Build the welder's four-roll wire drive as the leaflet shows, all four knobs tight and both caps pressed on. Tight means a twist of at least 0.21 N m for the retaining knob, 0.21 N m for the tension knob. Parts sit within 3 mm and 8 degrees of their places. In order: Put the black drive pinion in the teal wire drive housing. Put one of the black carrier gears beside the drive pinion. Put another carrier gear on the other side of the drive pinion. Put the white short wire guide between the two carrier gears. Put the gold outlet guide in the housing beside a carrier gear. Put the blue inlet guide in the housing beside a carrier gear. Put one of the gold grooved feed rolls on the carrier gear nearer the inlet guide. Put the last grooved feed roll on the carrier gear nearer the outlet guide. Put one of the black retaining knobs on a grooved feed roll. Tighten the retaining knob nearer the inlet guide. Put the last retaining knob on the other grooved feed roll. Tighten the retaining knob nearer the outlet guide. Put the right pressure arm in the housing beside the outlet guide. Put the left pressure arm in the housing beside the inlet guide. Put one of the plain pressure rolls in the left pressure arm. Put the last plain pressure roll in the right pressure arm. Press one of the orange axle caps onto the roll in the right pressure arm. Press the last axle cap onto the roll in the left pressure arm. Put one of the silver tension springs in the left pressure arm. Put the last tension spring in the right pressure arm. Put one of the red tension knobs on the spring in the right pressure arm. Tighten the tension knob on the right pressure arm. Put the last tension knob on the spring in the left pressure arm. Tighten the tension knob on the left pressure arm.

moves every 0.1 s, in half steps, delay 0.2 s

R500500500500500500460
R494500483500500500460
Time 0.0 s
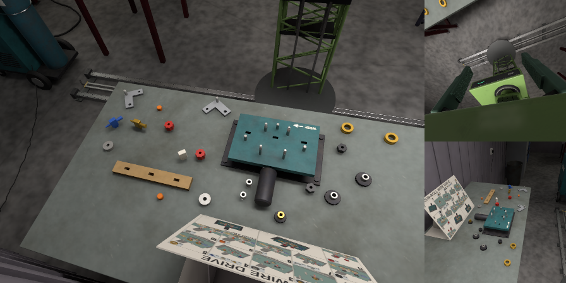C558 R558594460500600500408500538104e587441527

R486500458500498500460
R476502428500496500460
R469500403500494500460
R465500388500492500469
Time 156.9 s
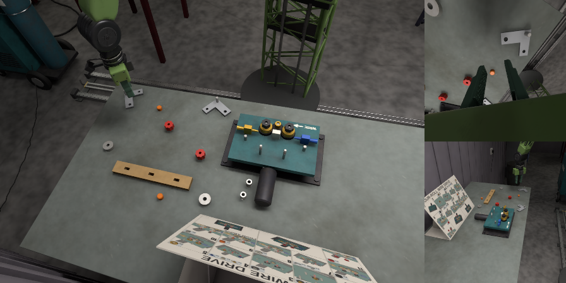C558 R411677420500600500467500594037e456514459

B493516466
B494511475
B496506485
B499503494
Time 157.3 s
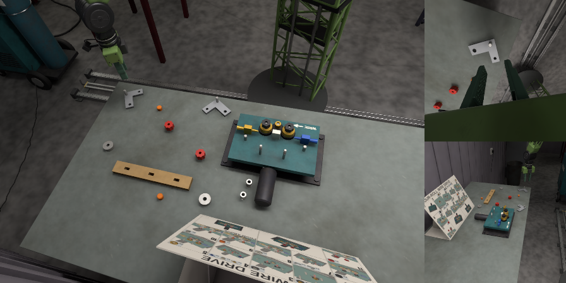C558 R404677439500600500479500598037e454514470

hold
hold
hold
hold
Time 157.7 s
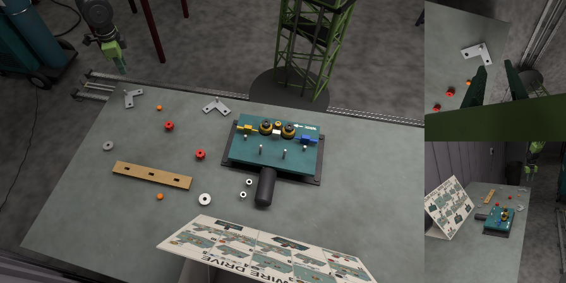C558 R403677442500600500480500598037e454514471

R515506478500498500500
R530514458500496500500
R528538461500496500500
R515558480500496500500
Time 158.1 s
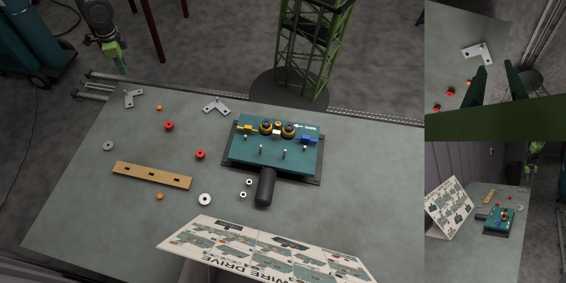C558 R406678439500600500479500598037e455515468

R505554493500496500500
R503534496
R502514500
hold
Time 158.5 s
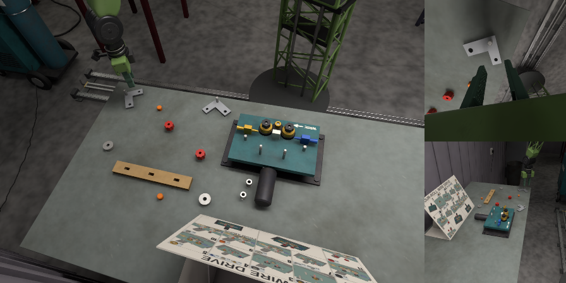C558 R409689435500600500477500597037e452523463

hold
hold
R500514500
R500530502
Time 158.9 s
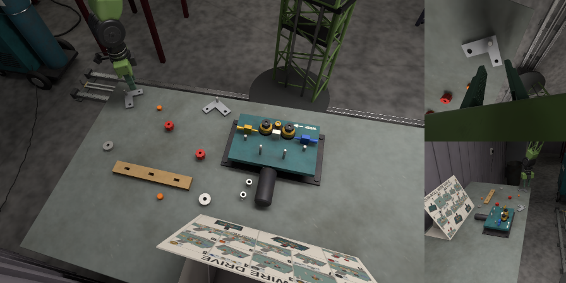C558 R409690435500600500477500597037e452523463

R500544502
R500550500
R500544500
R500530500
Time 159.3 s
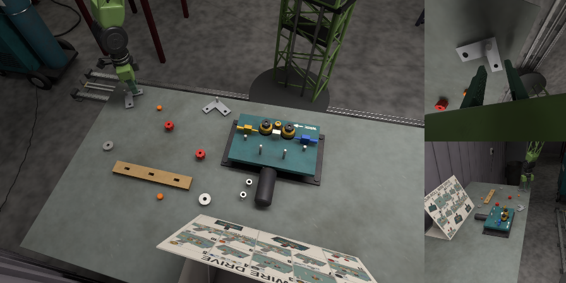C558 R409698435500600500477500597037e449530460

R500512500
hold
hold
hold
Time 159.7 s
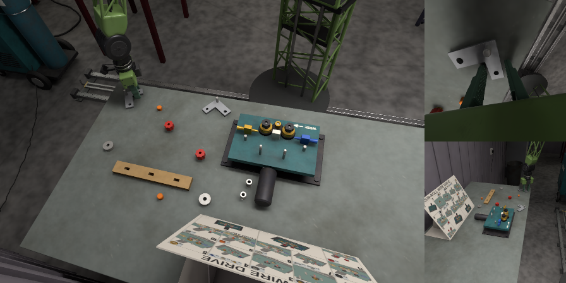C558 R409703435500600500477500597037e447533459

R500500500500498500477
hold
hold
hold
hold
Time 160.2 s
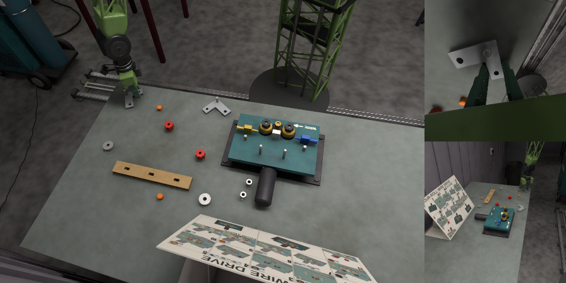C558 R409703435500600500476500597026e447533459

hold
hold
hold
R500474498500514500500
R503446496500530500500
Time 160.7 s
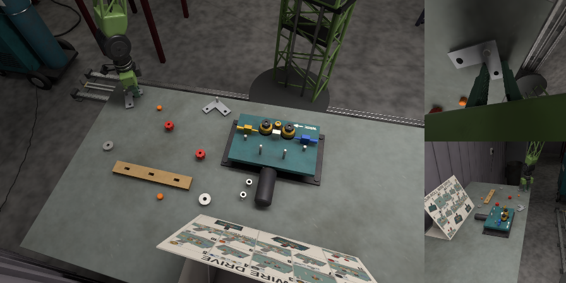C558 R409703435500600500476500597025e447533459

R507422493500548500500
R510416485500566500500
R515422476500572500500
R520434471500572500500
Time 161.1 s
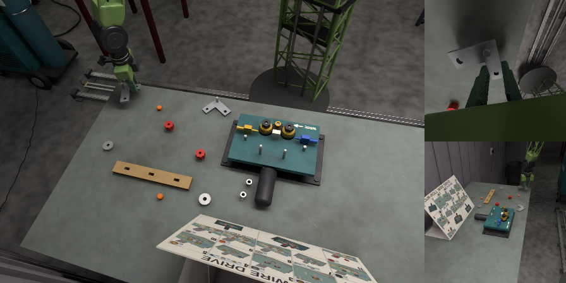C558 R410690433500600500505500600025e454521462

R523448465500572498500
R526458459500570500500
R528470456500570500500
R533478454500570500500
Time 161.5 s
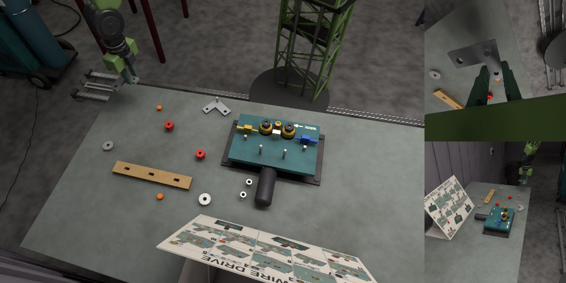C558 R414676426500600500557500582025e463512460

R533486452500570500500
R534494448498568500500
R536498446500568500500
R538500445500570500500
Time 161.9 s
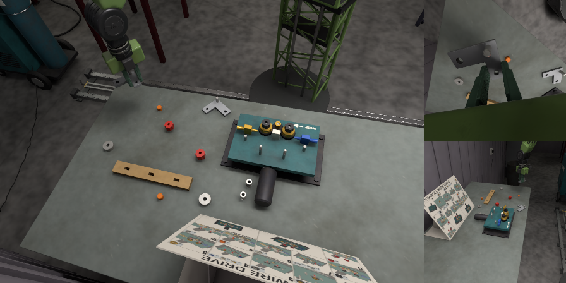C558 R422672416500600500591500540025e469510454

R541500439500570500500
R546500434500568500500
R546498432500560502500
R536498444500542502500
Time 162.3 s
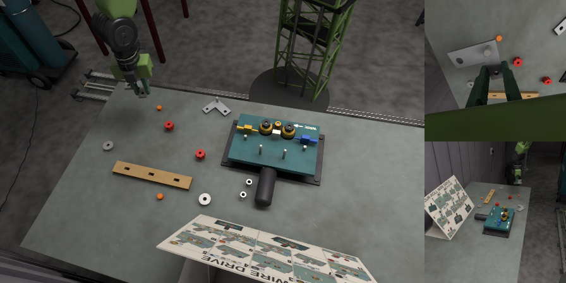C558 R431672403500600500599500488025e476512445

R525500465500524500500
R510500483
hold
hold
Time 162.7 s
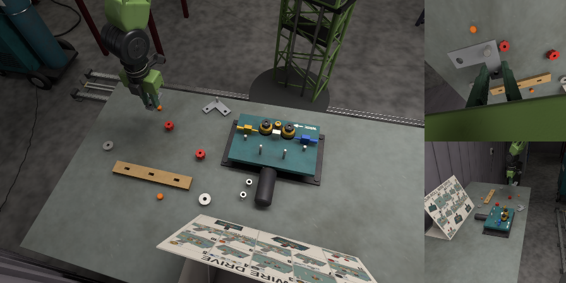C558 R438672392500600500592500461025e481512439

hold
B498503501
R500498500500502500500 B494511504
R502498500 B488523509
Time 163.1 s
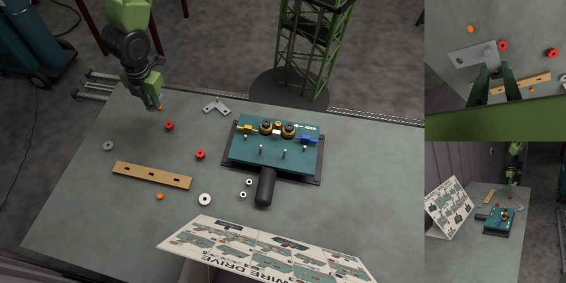C558 R438672392500600500592500461025e482512439

B481534513
B476543515
B474550517
B473554519
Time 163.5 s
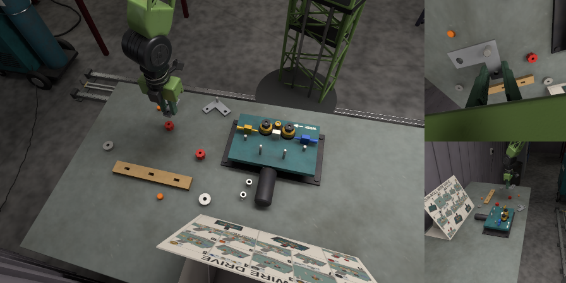C558 R460672383500600500593500463025e501512431

B473555520
B475553519
B478549517
B481543515
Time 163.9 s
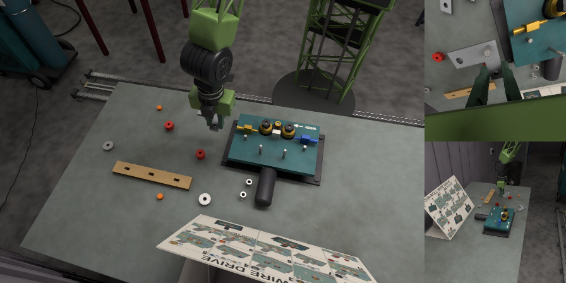C558 R496672367500600500595500469025e535512418

B486534512
B491523508
B495511504
hold
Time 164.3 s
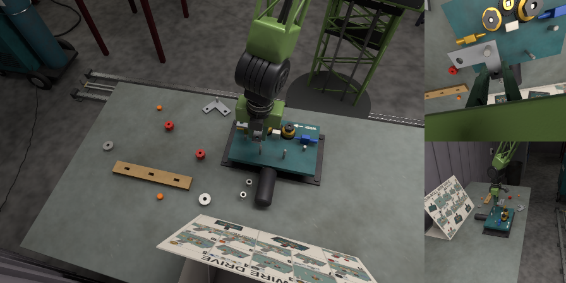C558 R519672357500600500596500473025e556512410

hold
hold
hold
hold
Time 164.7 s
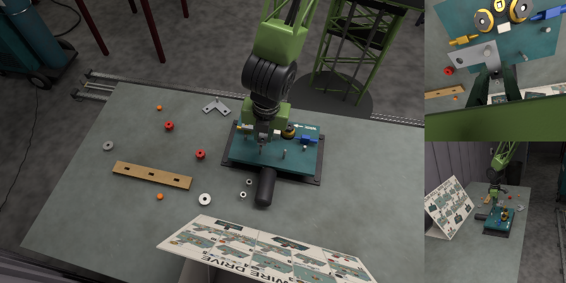C558 R520672357500600500596500473025e556512410

hold
hold
R496510499
R494520499
R494516499
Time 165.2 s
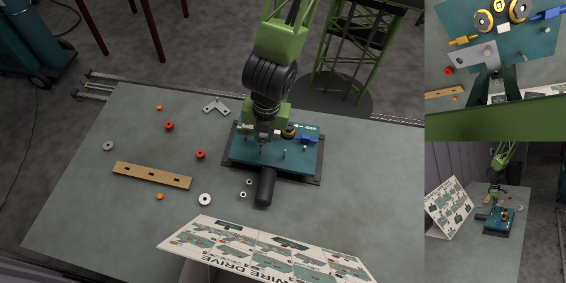C558 R520672357500600500596500473025e556513409

hold
hold
hold
R502506500
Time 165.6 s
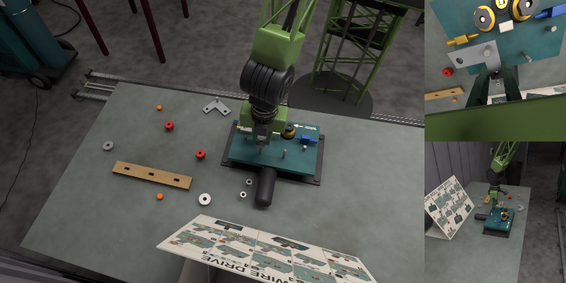C558 R519674357500600500596500473025e555515409

R502512500
R500512500
R500512500
R500516502
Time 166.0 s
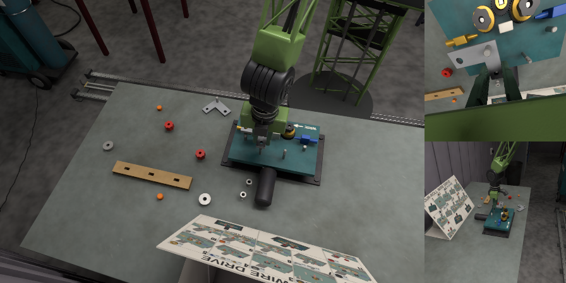C558 R519676357500600500596500473025e555516408

R500524500
R500524500
R500520500
R500514502
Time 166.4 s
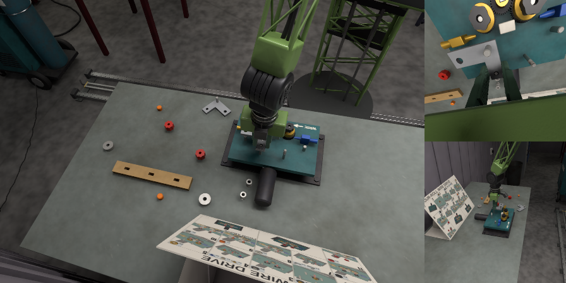C558 R519681357500600500596500473025e554519406

R500512502
R500518500
R502524500
R500524500
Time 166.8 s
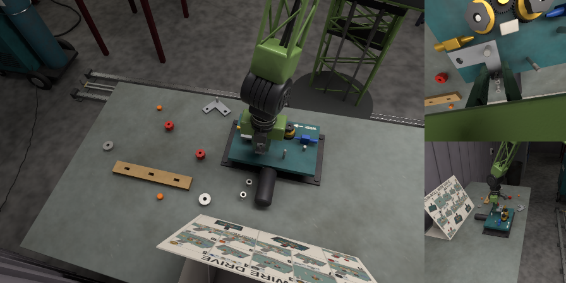C558 R519684357500600500596500473025e553522405

R500516502
R500508502
hold
hold
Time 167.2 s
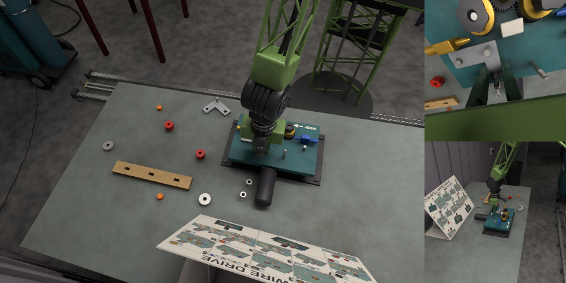C558 R519689357500600500596500473025e552525403

R502500500500502500510
R502500500500502500506
hold
hold
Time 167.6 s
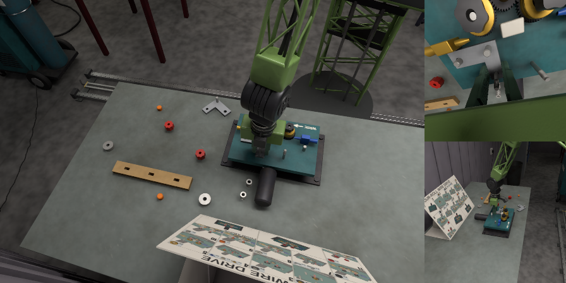C558 R519689357500600500596500473031e552525403

hold
hold
R498498500
R498496500
R500496500
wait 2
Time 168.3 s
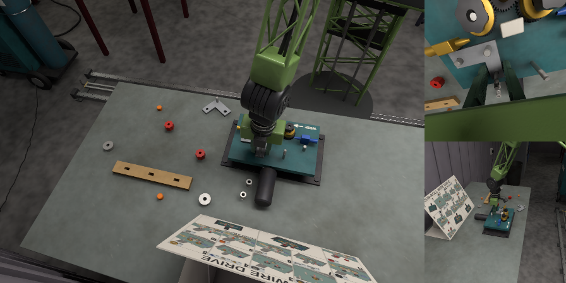C558 R519688357500600500596500472031e552524403

hold
R500488500500500500505
R499472504500496500500
R495448523500476500500
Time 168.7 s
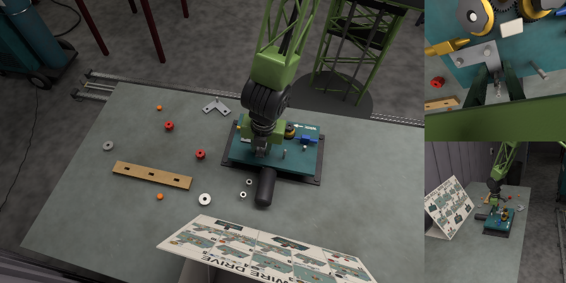C558 R519687357500600500596500472034e552523404

R488432545500454500500
R479442562500440500500
R474464571500432500500
R472484571502430498500
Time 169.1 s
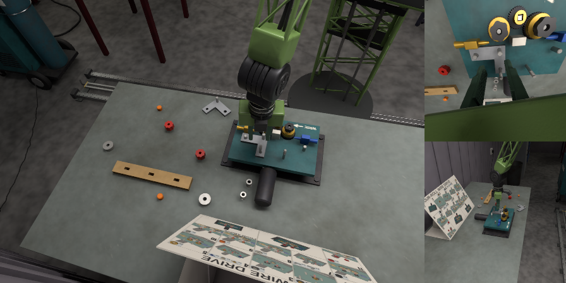C558 R517675366500600499600500503036e552512413

R470490567502432498500
R468496558500432500500
R466498556500430500500
R466498554500430500500
